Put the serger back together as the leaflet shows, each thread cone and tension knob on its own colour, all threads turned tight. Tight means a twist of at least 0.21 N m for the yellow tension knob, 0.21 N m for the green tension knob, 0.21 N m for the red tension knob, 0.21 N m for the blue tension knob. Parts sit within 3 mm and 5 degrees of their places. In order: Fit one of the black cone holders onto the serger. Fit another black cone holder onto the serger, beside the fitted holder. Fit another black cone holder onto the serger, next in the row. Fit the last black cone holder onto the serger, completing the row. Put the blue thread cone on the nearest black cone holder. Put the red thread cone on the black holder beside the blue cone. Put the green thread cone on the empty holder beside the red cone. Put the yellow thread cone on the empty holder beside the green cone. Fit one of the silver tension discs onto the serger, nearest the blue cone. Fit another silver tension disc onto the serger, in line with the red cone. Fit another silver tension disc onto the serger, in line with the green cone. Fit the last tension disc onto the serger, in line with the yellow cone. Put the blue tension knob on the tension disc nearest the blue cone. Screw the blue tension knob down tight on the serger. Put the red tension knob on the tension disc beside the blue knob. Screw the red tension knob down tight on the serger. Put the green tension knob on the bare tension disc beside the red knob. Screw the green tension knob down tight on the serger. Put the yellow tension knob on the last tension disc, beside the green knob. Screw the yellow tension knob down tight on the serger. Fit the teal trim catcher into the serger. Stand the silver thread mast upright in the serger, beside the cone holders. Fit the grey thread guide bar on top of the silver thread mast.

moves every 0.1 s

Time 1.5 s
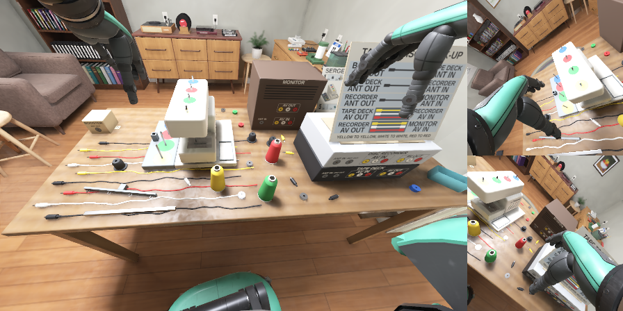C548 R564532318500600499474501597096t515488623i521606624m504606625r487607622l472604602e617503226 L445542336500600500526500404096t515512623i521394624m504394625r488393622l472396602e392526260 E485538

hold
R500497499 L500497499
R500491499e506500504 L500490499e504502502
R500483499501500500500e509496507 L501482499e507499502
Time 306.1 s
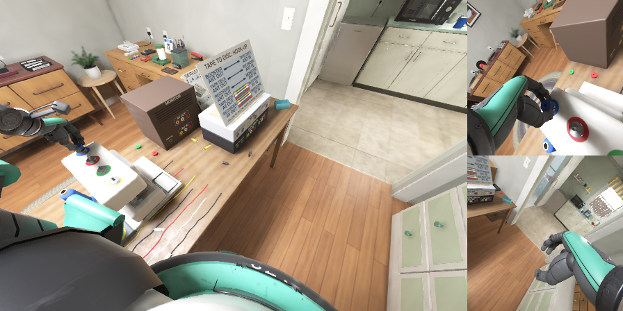C551 R615526265505599512534487593044t516517625i524576625m506576625r490540566l479539559e606528165 L363596340498600497544498410021t516473624i524439625m506435625r490460561l479460555e374535234 E520548

L500500498500540499500
L499500499500540499500i498508498m500509497r500499497l500499498
L498500499500540499500
L498499498500543499500
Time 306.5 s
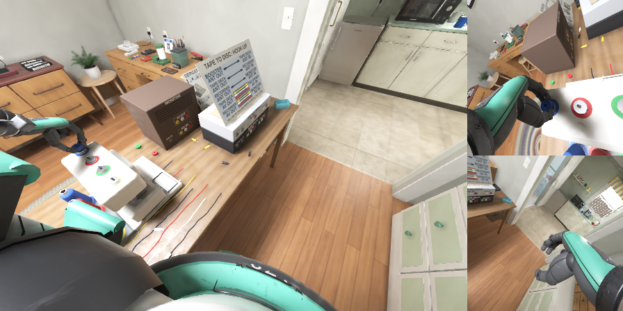C551 R615526265505599513534487593044t516517625i524576625m506576625r490540566l479539559e606528165 L363595339498600498481498402021t516473624i524439625m506435625r490459557l479459552e373534236 E520548

L499500499500549499500
L498500499500555498500t499486496r499499499l500499499
L498499499499557499500
L498499500500551499500
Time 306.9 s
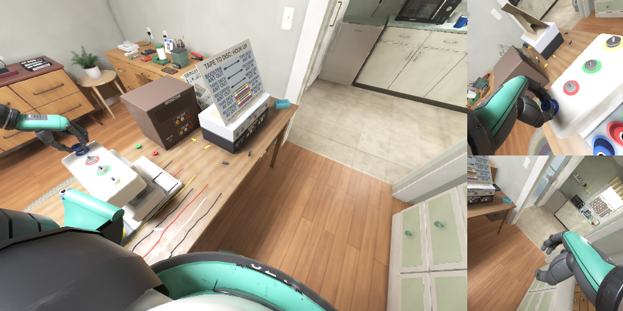C551 R615526265505599513534487593044t516517625i524576625m506576625r490540566l479539559e606528165 L362596338498600499419498442021t516473624i524439625m506435625r490458556l478458551e372538252 E520548

L498499500500535499500
L499499500499520499500t499491498i499505498m500506498r500499500
L499499500499510500500t500499500i500501500m500501500r501500500
L499499501499505500500t500501500i500499500m500499500r500501500
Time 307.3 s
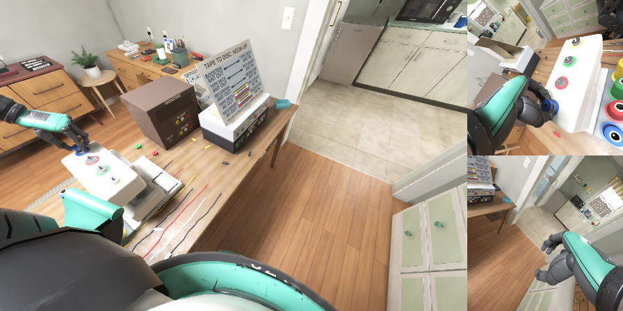C551 R615526265505599513534487593044t516517625i524576625m506576625r490540566l479539559e606528165 L362596338499600499404499474021t516473624i524439625m506435625r490458556l478458551e373537263 E520548

Lt500501500i500499500m500498500r500501500
Lt499502500i500498500m500498500
L500500500t500503500i500498500m500498500
Lt499505500i500491500m500495500r500501502l500501502
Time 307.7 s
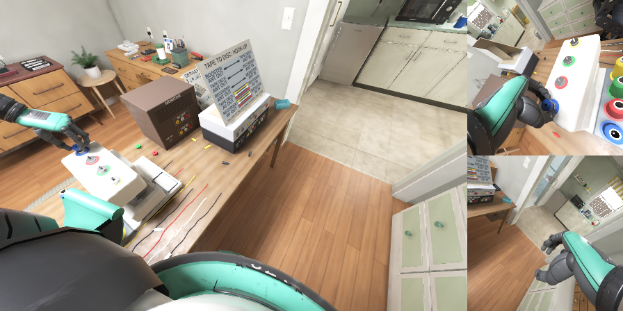C551 R615526265505599512534487593044t516517625i524576625m506576625r490540566l479539559e606528165 L362596338499600499403498476028t516476624i524435626m506432626r490459556l478458551e374536264 E520548

Lt499503500r500501506l500501503
Ll501503504
Ll501501505
L500500500500498500500r500500502
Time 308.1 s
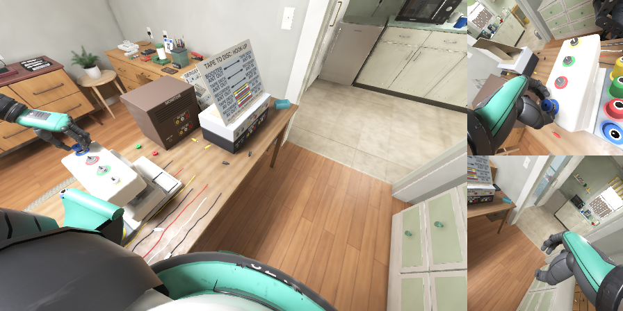C551 R615526265505599512534487593044t516517625i524576625m506576625r490540566l479539559e606528165 L362596338499600498403498476036t515479624i524427626m506428626r490460562l479461556e374536264 E520548

L500500500500490500500r500500502l500500503
L500500500500478500500i500501500r500500502
L500500500500462500500r500500502l500500502e497508458
L501500500501450500500r500500502
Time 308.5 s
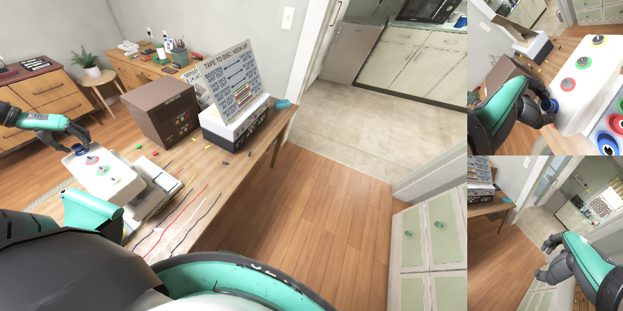C551 R615526265505599512534487593044t516517625i524576625m506576625r490540566l479539559e606528165 L362596339499600498421498439036t515479624i524428626m506428626r490460565l478461559e373538255 E520548

L501499500501444500500
L501498500501445500500r500500501
L501499501501451501500
L501500502501457501500e503477480
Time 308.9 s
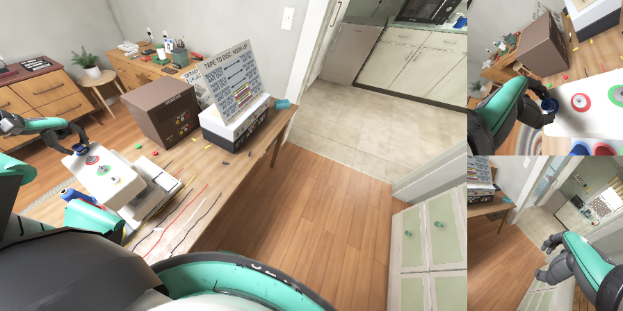C551 R615526265505599513534487593044t516517625i524576625m506576625r490540566l479539559e606528166 L362596339499600498476498403036t515479624i524428626m506428626r490460566l478460559e373533238 E520548

L501500502501460500500
L500499501501461500500e502481495
L500500500500462500500e501490500
L500500501500460500500
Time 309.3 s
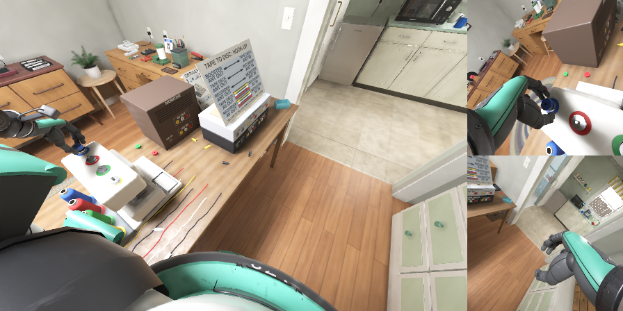C551 R615525265505599512534487593044t516517625i524576625m506576625r490540566l479539559e606528165 L363595339500600499538499407036t515479624i524428626m506428626r490460566l478460559e374526235 E520548

L500499503500455501500e497503515
L499499502500451501500
L499500502500447501500
L498500501500444501500
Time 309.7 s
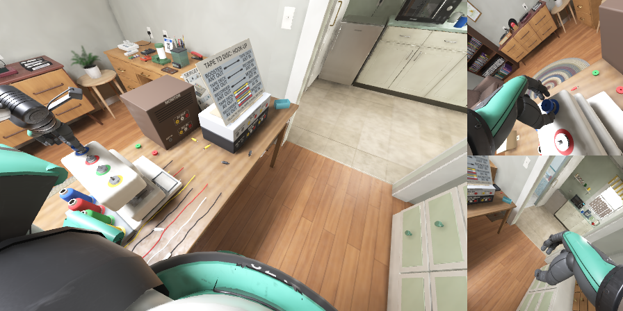C551 R615525265505599513534487593044t516517625i524576625m506576625r490540566l479539559e606528165 L362595340500600500590500456036t515479624i524428626m506428626r490460566l478460559e373527244 E520548

L498500501499443501500e499512549
L499500500499447500500t500497501i500505500m500505500
L500499500499461500500t500496501i500506500m500506500
L500501499498476500500t500495500i500507500m500506500
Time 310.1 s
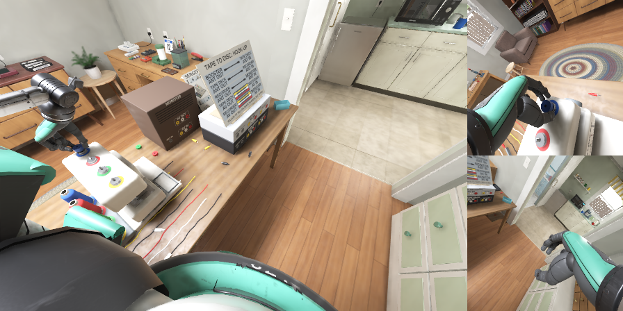C551 R615526265505599512534487593044t516517625i524576625m506576625r490540566l479539559e606528165 L361596340499600501599500516030t515477625i524432626m506431626r490460566l478460559e373532261 E520548

L501499499498489500500t500494500i500507500m500506500
Lt500498500i500507500m500506500
L500500500i500507499m500501499
L500500500500500500500t500496499i499502499m500503499
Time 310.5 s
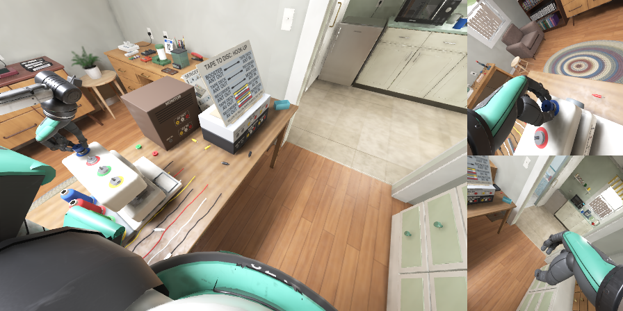C551 R615526265505599513534487593044t516517625i524576625m506576625r490540566l479539559e606528165 L361596340499600499597501525023t515475625i524439626m506435626r490460566l478460559e374532264 E520548

Lt501488497i499504499m500505498r500500499l501500499
Lt501482495i499506498m500509497r500500497l501500497
L501500500500502500500t501482495i499508497
L500500500500509500500t501482495m499510496r500500497
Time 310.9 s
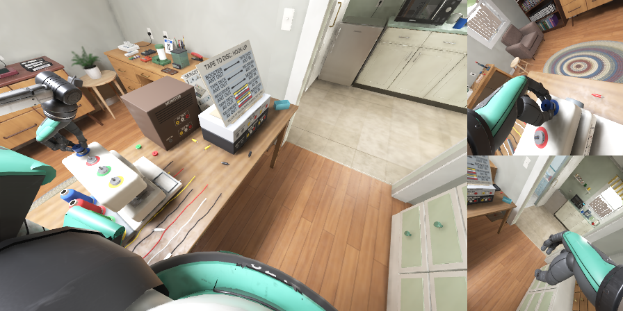C551 R615526265505599512534487593044t516517625i524576625m506576625r490540566l479539559e606528165 L361596340499600499597501523021t515473625i524439625m507435626r490460563l479460557e374532264 E520548

L500500500500520500500i498508497r500500497l500500498
L501500500500535500500t501484496l500500498
L501500499499547500500t500486496i499506498m500508497r500500497l500500498
L501500499499552500500t500484496i499507498r500500497l500499498e499494454
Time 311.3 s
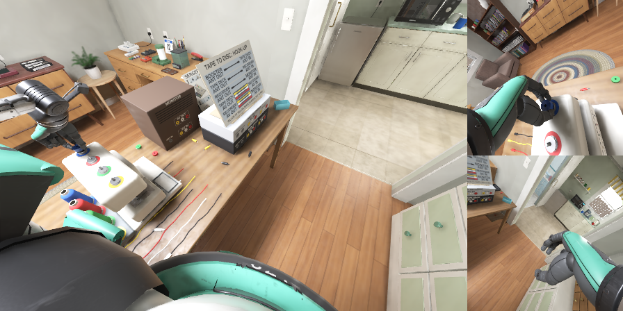C551 R615526265505599512534487593044t516517625i524576625m506576625r490540566l479539559e606528165 L362596340499600498595501469020t517473625i524439625m506436626r490460560l479460554e372529253 E520548

L501500498500553500500t499482495i499508498m500509497l500499498
L501500498500553499500t499481494r500499498l500499498
L501500498500551499500m500510496l500499498
L500500498500546499500t499482495i498509497r500499499
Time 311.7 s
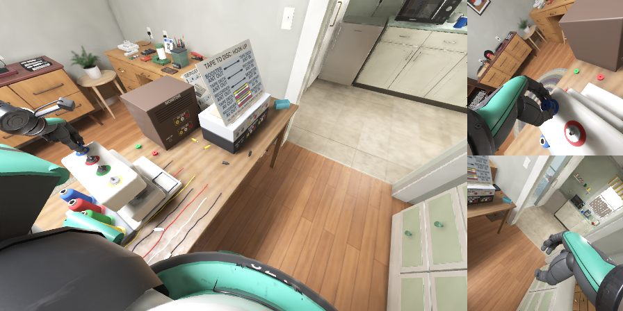C551 R615525265505599513534487593044t516517625i524576625m506576625r490540566l479539559e606528165 L363595340498600498549499413019t517472624i525439626m506435626r490459557l478459552e373526238 E520548

L500500498500540499500r500499499
L499500499500538499500
L499500499500537499500
L499500499501536499500t498482494r499499499e498523502
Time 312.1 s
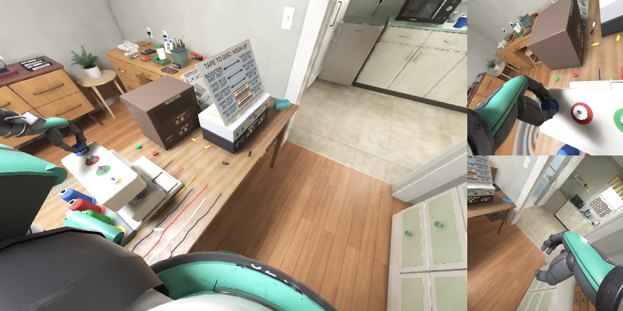C551 R615526265505599512534487593044t516517625i524576625m506576625r490540566l479539559e606528165 L363595339498600498496498400020t517472625i525440625m506435626r490459557l478458551e373526236 E520548

L499500498500539499500
L499500498500545499500
L498500499500550499500
L498500499500552499500
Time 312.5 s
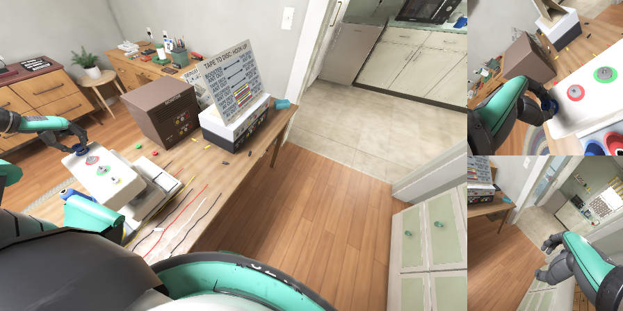C551 R615526265505599513534487593044t516517625i524576625m506576625r490540566l479539559e606528165 L362596339498600499436498423019t516472624i525440625m506435626r490458556l478458551e372536243 E520548

L498499500499546499500
L498499500499533499500
L499499500499519499500t499490498i499505499m500506498
L499499500500509500500t500499500i500501500m500501500
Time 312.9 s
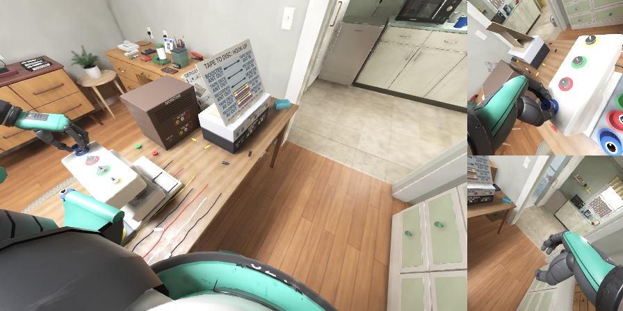C551 R615526265505599512534487593044t516517625i524576625m506576625r490540566l479539559e606528165 L362596338499600499410498456020t517472625i525439626m506435626r490458556l478458551e372537257 E520548

L499499500500504500500t500501500i500499500m500499500
L499500500499502500500t500501500i500499500m500498500
Lt499502499i499498499m500498499
Lt499503500m500498500
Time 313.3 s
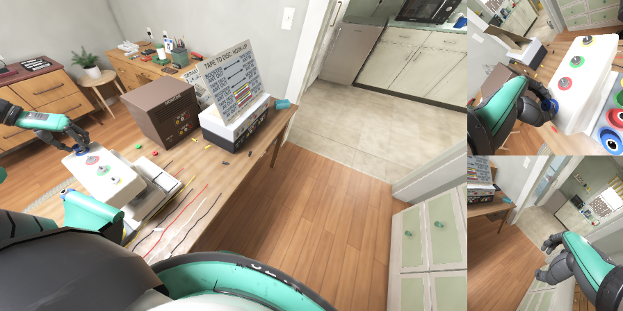C551 R615526265505599513534487593044t516517625i524576625m506576625r490540566l479539559e606528165 L362596338499600499409498458024t517474625i525437626m506432626r490458556l478458551e373536258 E520548

Lt499504500i500496500m500497500
Lt500502500i500497500m500498500
L500499501500496500500
L500499501500489500500t500499500i500497500r500502503l500501503
